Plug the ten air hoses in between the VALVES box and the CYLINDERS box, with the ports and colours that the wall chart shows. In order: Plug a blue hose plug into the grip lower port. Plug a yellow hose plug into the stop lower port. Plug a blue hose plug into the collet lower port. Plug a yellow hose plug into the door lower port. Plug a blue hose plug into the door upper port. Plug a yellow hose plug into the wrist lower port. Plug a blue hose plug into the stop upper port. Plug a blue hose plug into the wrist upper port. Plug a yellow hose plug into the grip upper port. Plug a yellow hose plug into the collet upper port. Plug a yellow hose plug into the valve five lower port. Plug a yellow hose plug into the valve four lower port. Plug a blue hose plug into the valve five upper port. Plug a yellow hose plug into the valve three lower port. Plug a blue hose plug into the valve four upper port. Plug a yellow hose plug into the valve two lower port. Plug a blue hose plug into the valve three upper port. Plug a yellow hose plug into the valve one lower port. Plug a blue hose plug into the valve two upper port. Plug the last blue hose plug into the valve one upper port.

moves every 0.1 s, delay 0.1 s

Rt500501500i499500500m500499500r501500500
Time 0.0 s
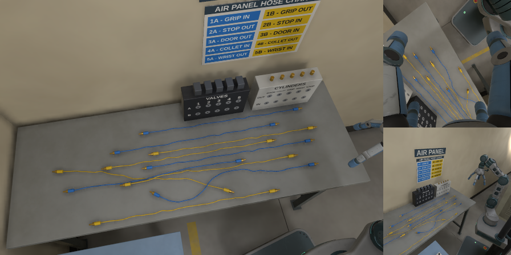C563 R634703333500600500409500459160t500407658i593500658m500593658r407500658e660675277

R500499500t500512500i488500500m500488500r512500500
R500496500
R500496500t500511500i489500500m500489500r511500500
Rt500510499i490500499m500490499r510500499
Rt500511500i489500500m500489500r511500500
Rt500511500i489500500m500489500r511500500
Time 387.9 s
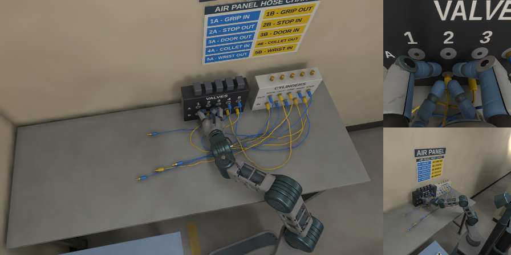C563 R514788413487548587575562477017t500476654i522500654m500513652r485500653e568735309

Rt500502500m500500501r502500499
Rt500496503i508500504m500518506r487500504
Rt500494504m500522508r486500505
Rt500492505m500525508
Rt500492504m500514504r495500502
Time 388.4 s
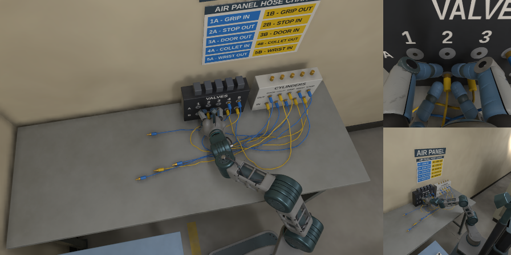C563 R514788413487548587575562477034t500477656i524500656m500530658r474500657e568735309

Rt500491504i504500502m500506501
R500500503t500490504i504500502m500501500
Ri505500502m500499500
R500498502t500489504m500498499
R500494498i505500502m500497499
R501487492498500500500t500489503m500496499
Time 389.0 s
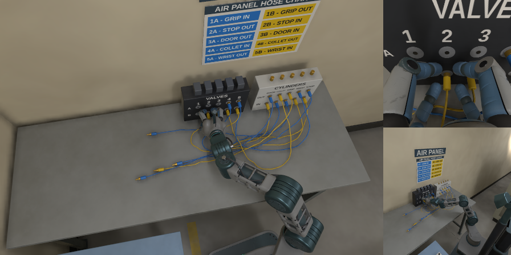C563 R514787412487548587575562477040t500473658i528500658m500532658r472500658e569735308

R504477483494500499500t500491502i501500500m500496499
R500473475492497499500t500499499i498500499m500496499
R488476469494489499500t500506498
R476484465496481498500t500507498
R466491462497476498500
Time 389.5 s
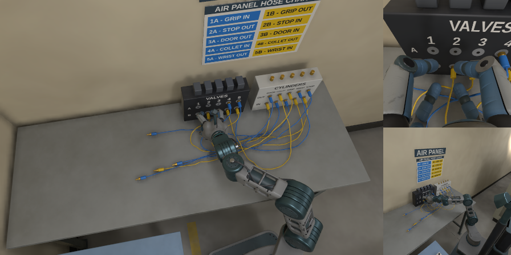C563 R510776398476556579580558483039t500470658i528500658m500528657r472500658e577728301

R458496461497473499500
R456499462497471499500t500501499
R457500463497469498500t500503499i497500499m500497499r503500499
R457502465497469498500t500508497i490500496m500490496r511500496
R457504466497469498500t500503499i496500498m500496498r505500498
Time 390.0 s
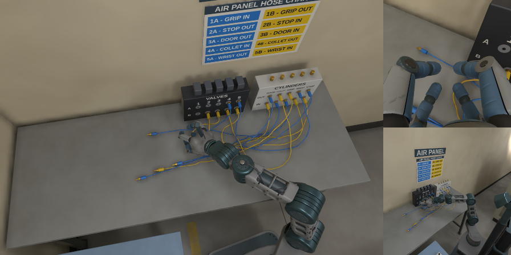C563 R486776378443561554580555523031t500475657i525500657m500525656r475500657e581727300

R457505467498469498500t500508497i487500495m500487495r513500495
R457505467498469498500t500497501i504500502m500504502r495500502e483511520
R456507467498469498500t500497502e476516525
R455509467499470498500
R453511467499470498500t500498501m500504502
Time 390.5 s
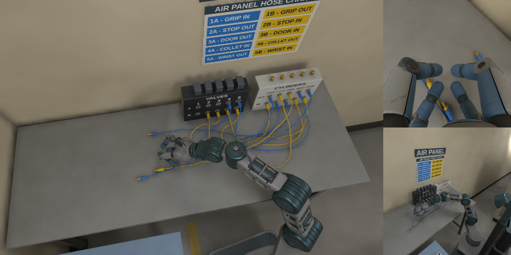C563 R463779359426566516560552561030t500475657i524500657m500524657r476500657e570733310

R454513467499471498500
R459515471499475498500
R467516476499480499500
R478517484500485499500
R488514492500490500500
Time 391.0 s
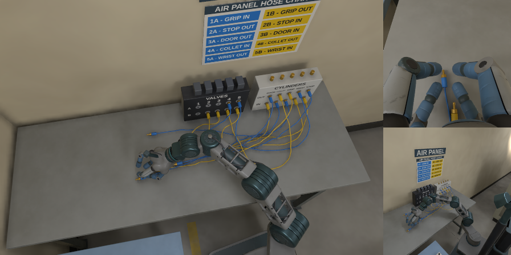C563 R443787345429569485532551580032t500474657i525500657m500526658r474500657e549743322

R495507497
hold
hold
hold
R500509500500499500500
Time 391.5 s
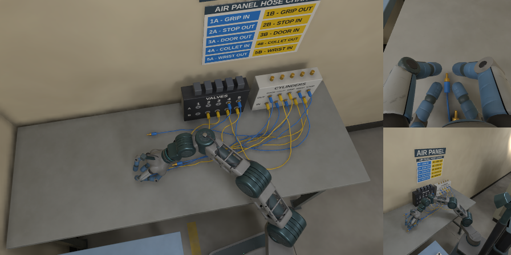C563 R442789344429568482529551581032t500474657i525500657m500526658r474500657e547744323

R500518501499498500500
R500522501
R500520500e502507501
R500515499e502506500
R501511501t500505500i496500500m500495500r504500500e501504501
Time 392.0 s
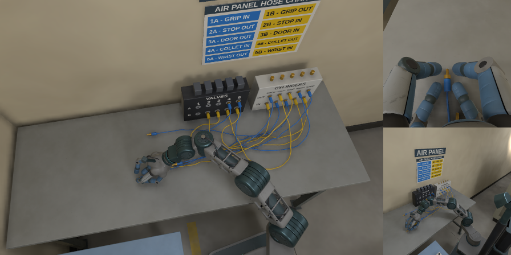C563 R442798344429568480528552581032t500474657i526500657m500526658r474500657e547748324

R500507500e501503500
R500504500t500505500m500495500r505500500
R500503500t500505500i496500500m500495500r505500500
R500504500t500505500i496500500m500498500r499500500
Rt500505500i496500500m500501500
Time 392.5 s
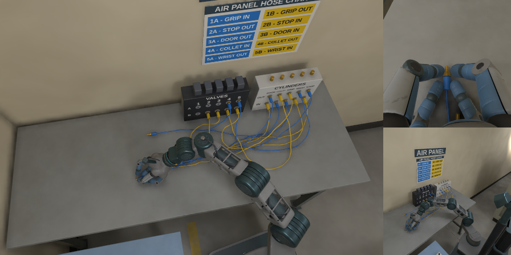C563 R442800344429568480527552581019t500482658i520500657m500520658r480500657e547748325

Rt500505500i496500500m500501500r498500500
Rt500505500i496500501
Rt500505500i496500500
Rt500505500i495500500
Rt500496500i499500500m500495500r506500501
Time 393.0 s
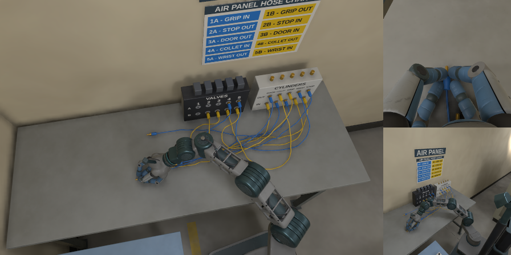C563 R442800344429568480527552581011t500489658i515500657m500520657r479500657e547748325

Ri501500500r507500501
Rm500494500r507500501
Rt500498500m500493500r507500500
Rm500493499r507500499
Rm500492498r508500498
Rm500492497r508500497
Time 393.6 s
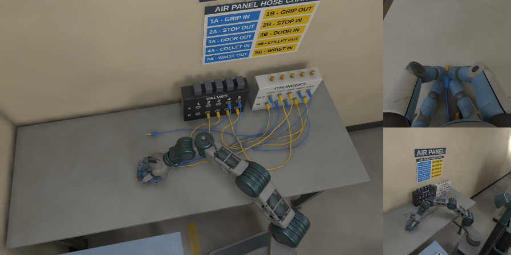C563 R442800344429568480527552581015t500484658i515500657m500518659r482500659e547748325

Rm500491496r509500496
R499504499m500491495r509500495
Rm500490495r510500495
Rm500490495r510500495
R499503499m500489495r511500495
Rm500489494r511500494
Rm500488494
Rm500488493r512500493
hold
R499501499m500487493r513500493
R499498499
R500494499m500486493r514500493
R500490500
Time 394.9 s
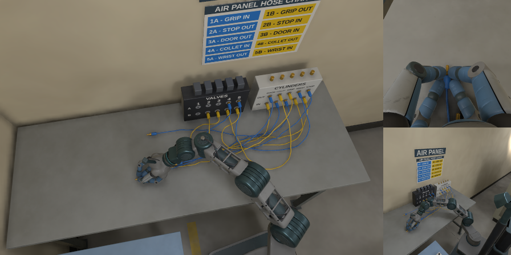C563 R442799344430568480528552581015t500484658i515500657m500518658r482500658e547748324

R503487502500502500500m500485493r515500493
R507485505500505500500
R517482510500510500500m500484493r516500493
R529480518500516500500r516500492
R540478525500520500500m500483492r517500492
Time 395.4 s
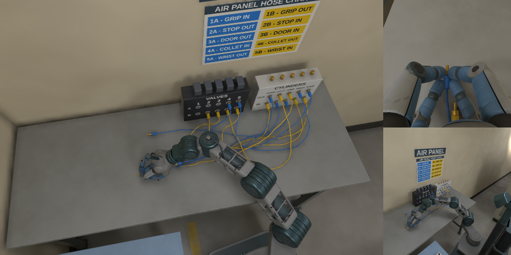C563 R449791349427568491539552576015t500484658i515500657m500518658r482500658e556741320

R547479530500524500500
R549482532500526499500m500482491r518500491e543480474
R550483533500528499500e539484474
R551485534500529499500
R551486534500530499500m500481491r519500491
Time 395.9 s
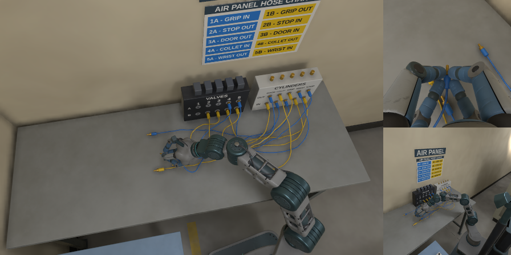C563 R475781367431568525570552549015t500484658i516500657m500518658r482500658e577731307

R550487535500530499500m500481490r519500490
R549487536501530499500m500480490r520500490
R549489537501530499500
R549490537500530499500
R548491538500529499500m500479489r521500489
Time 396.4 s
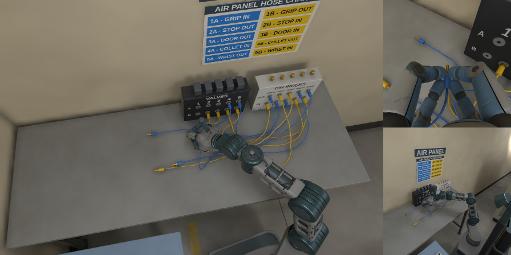C563 R503775387454568557585552506014t500484658i516500657m500518659r482500658e585727300

R547492540500528499500
R542494539500525499500
R535497536501521500500m500478488r522500488
R525500530501516500500
R515503523500512499500
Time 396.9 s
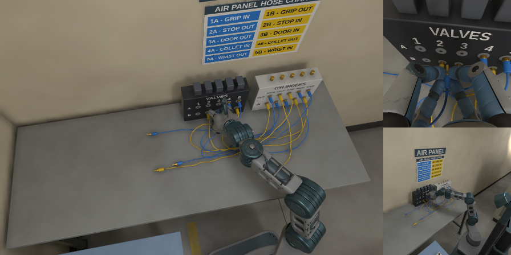C563 R525772406481568570580552471014t500484658i516500657m500518658r482500658e581728305

R506503515500507499500m500477487r523500487e489508510
hold
R501500501501501500500
Rr524500487
R499500500m500476486r524500486
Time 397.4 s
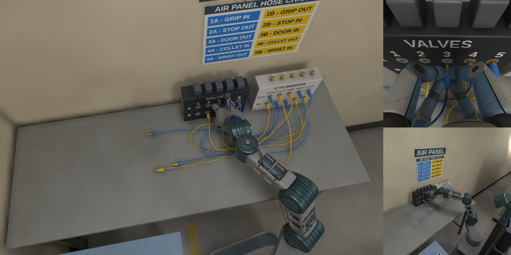C563 R526773409486568572579552466014t500484658i516500657m500517658r483500658e578730307

hold
Rr524500486
Rm500475486r525500486
R499500501m500475485
R499501504r525500485
R499501506
R499500506m500474485r526500485
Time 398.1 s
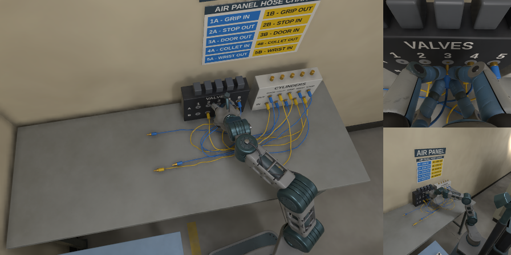C563 R526773411486568572579552466014t500484658i516500657m500517658r483500658e577730308

R499500505
R499500505m500474484r526500484
R500499505
Rm500473484r527500484
R500500502
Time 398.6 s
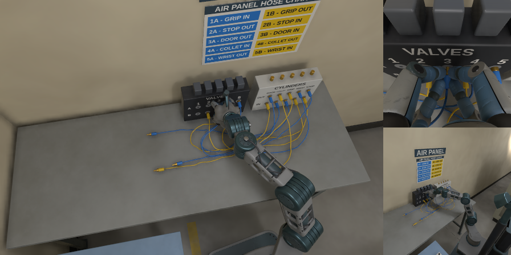C563 R526773413486569571579551466014t500484658i516500657m500517658r483500658e576731310

Rm500473483r527500483
hold
Rm500472483r528500483
R499500503
R499500505
R499500506m500472482
R499500505501501500500m500471482r528500482
R499501506r529500482
R499501506502500501500
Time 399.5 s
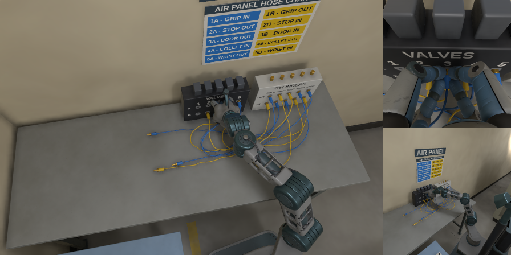C563 R525773414487569572579551465014t500484658i516500657m500517658r483500658e575732311

hold
R499501506m500470481
R499501507r530500481
hold
R499501506
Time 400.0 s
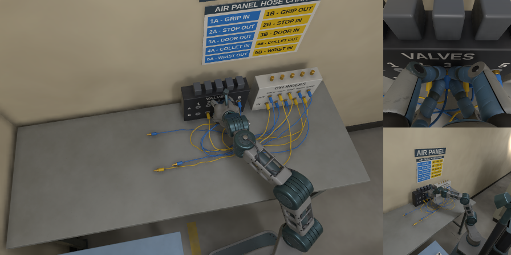C563 R525773415486568572578552466013t500485657i515500657m500517658r483500658e575732311

hold
R499501506502500500500m500469480
hold
R499501506r531500481
Rr531500480
Ri502500501
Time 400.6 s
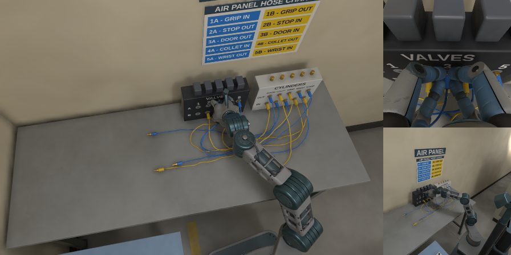C563 R525773415486567573578552466012t500485657i515500657m500517658r483500658e575732311

Rt500498501m500468479
hold
R499501505504500501500t500493501i507500501m500472480r527500481
R500501503509500502500t500492501i508500501m500473480
R500500501514500503500t500483501i517500501m500481483r518500483
R501500500516500504500t500482501i518500502m500483484r516500484
R500499500513500503500t500482502i519500502m500485486r514500486
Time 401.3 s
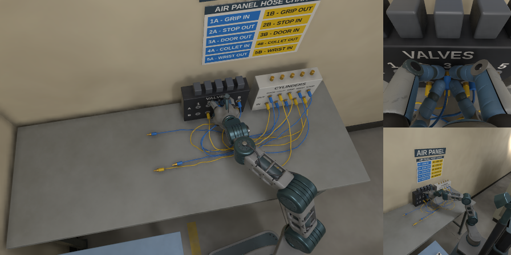C563 R525773415484554583577560476019t500478655i521500655m500516654r485500653e579731306

R500499500507500501500t500485503i517500503m500488489r511500490
Rt500487503i516500503m500489491r509500492
Rt500494502i503500502m500500501r498500502
Rt500503500i493500499m500507506r492500507
Rt500507499i487500497m500504505r495500506
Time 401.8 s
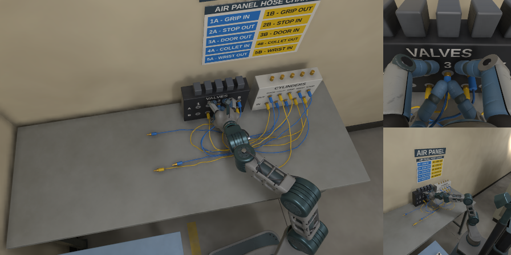C563 R525773414484548586576562480025t500470656i528500656m500514651r486500651e580730305

Rr499500502
Rt500504499
Rt500497503i507500504m500513505r488500505
Ri509500504m500515505r485500505
Rm500516505r484500505
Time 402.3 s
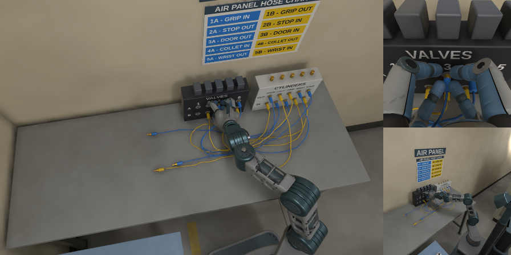C563 R525773415484548586576562479028t500476656i523500656m500523656r477500656e580730305

Rt500495502m500507502r493500502
Rt500495502i505500501m500500501r499500500
R500497498t500494502i505500502m500497500r503500500
R501491493t500494502i506500502m500497499r503500499
R503481485496500500500t500495501
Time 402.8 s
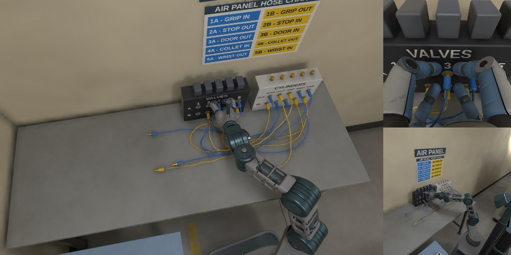C563 R526771413484548586576562480038t500471658i528500658m500528658r471500658e580730304

R503474477491499499500t500500499i500500499
R493476470492492498500t500502499i498500499
R478485465495483498500
R466497462497475498500t500502500i499500500
R458505461497471499500
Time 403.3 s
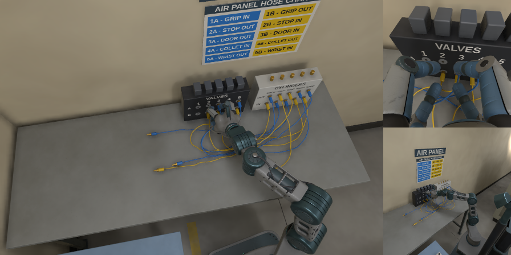C563 R517763397468557575581557491036t500472657i528500657m500527657r473500657e588726297

R455510461497469499500
R455512463497468498500t500502500i498500500m500499500r502500500
R456513465497467498500t500505498i493500497m500493497r507500497
R456514466497467498500t500502500i498500500m500499500r502500500
R456517467497467498500t500507497i490500496m500490496r509500496
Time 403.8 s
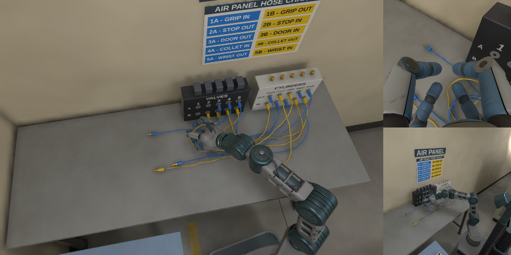C563 R493769377436563544576555534028t500476657i524500656m500523656r477500656e588726299

R455518468498467498500t500499501i502500502m500502502r498500502e478515530
R454521468499467498500t500498501e471519535
R454523468499468497500i505500502e463521537
R457525471499471498500
R463525475499475498500m500501500r499500500
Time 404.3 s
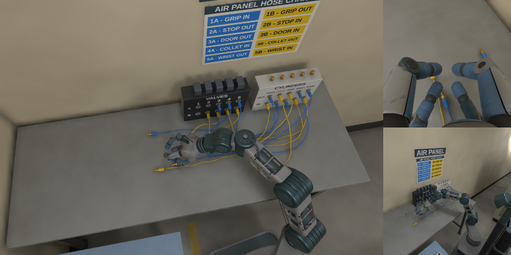C563 R469780359426567503549552570031t500475658i525500657m500525658r475500658e572735316

R474523482499482499500
R484520489500487500500
R493512495500493500500
hold
hold
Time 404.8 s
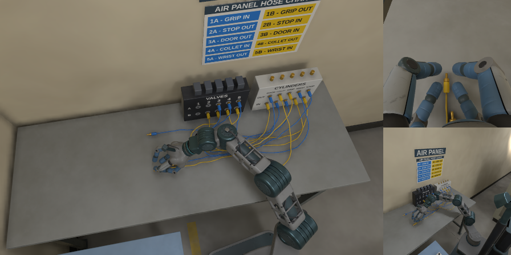C563 R461788353428568487535551578032t500474658i525500657m500525657r475500657e563741323

hold
hold
R501509500
R501518500499501500500
R501522500
R501521500
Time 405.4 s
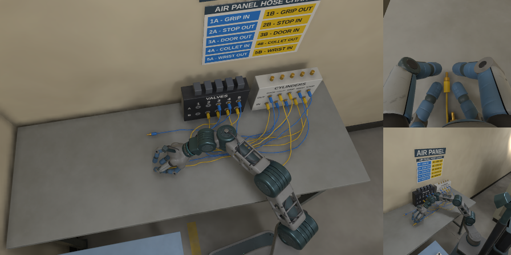C563 R461793353428568487536552578032t500474658i525500657m500525657r475500657e563742323

R500516499
R500511500t500505500i496500500m500495500r505500500
R500507500
R500504500t500505500i496500500m500495500r505500500
R500503500t500505500i496500500m500495500r505500500
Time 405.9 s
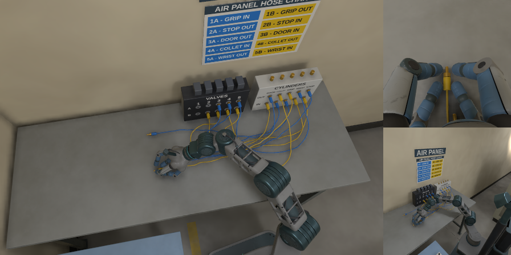C563 R461800353428568487536552577024t500479658i523500657m500522658r478500658e563743323

R500503500t500505500i496500500m500499500r500500499
R500503500t500505500i496500500m500501500r499500500
Rt500506500i495500500
Rt500505500i495500500
Rt500506499i495500500
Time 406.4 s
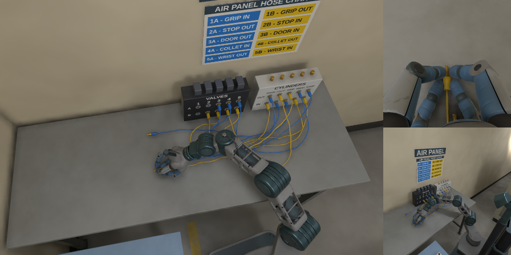C563 R461800353428568487536552578015t500486658i517500657m500520657r480500657e563743323

Rt500506499i495500500
Rt500496500i501500500m500495500r505500500
Rm500494500r506500500
Rm500493500r507500500
Rr507500500
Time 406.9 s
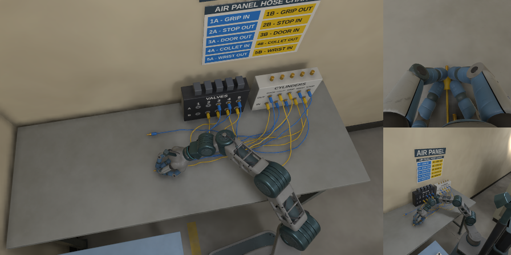C563 R461800353428568488536552578014t500486657i515500657m500519658r481500658e563743323

Rm500493499r508500499
Rm500492498r508500498
Rm500492497r508500497
Rm500491496r509500496
hold
Rm500490495r510500495
hold
Rm500489495r511500494
Rm500489494
Rm500488494
